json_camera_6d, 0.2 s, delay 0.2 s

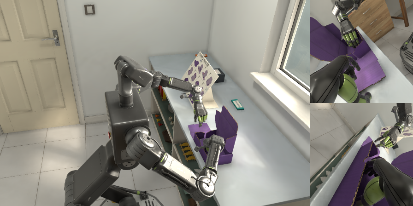R 317 292 1575, 22 76 61, -21 -57 79, 73, tips 14 3 124, 20 90 125, 4 91 125, -13 92 121, -27 94 108. L 282 138 1783, 1 90 43, -21 -42 88, 42, tips 15 -6 121, 15 -83 116, 6 -43 74, -10 -40 66, -21 -39 60. Base. Camera 1905, 1 -83 -56
{"right": {"position": [0.317, 0.292, 1.575], "rotation": [-0.952, 0.304, -0.039, -0.215, -0.569, 0.793], "gripper": 0.073, "thumb": [0.014, 0.003, 0.124], "index": [0.020, 0.090, 0.125], "middle": [0.004, 0.091, 0.125], "ring": [-0.013, 0.092, 0.121], "little": [-0.027, 0.094, 0.108]}, "left": {"position": [0.282, 0.138, 1.783], "rotation": [-0.977, 0.101, -0.188, -0.214, -0.417, 0.883], "gripper": 0.042, "thumb": [0.015, -0.006, 0.121], "index": [0.015, -0.083, 0.116], "middle": [0.006, -0.043, 0.074], "ring": [-0.010, -0.040, 0.066], "little": [-0.021, -0.039, 0.060]}, "base": [0.000, 0.000, 0.000]}

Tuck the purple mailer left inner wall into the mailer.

{"right": {"position": [0.317, 0.302, 1.579], "rotation": [-0.953, 0.300, -0.044, -0.210, -0.550, 0.808], "gripper": 0.073, "thumb": [0.015, 0.003, 0.124], "index": [0.021, 0.091, 0.126], "middle": [0.004, 0.091, 0.125], "ring": [-0.013, 0.093, 0.121], "little": [-0.027, 0.094, 0.107]}, "left": {"position": [0.282, 0.150, 1.793], "rotation": [-0.977, 0.101, -0.189, -0.214, -0.417, 0.883], "gripper": 0.032, "thumb": [0.015, -0.014, 0.108], "index": [0.016, -0.078, 0.108], "middle": [0.006, -0.043, 0.075], "ring": [-0.010, -0.040, 0.066], "little": [-0.021, -0.039, 0.060]}, "base": [0.000, 0.000, 0.000]}
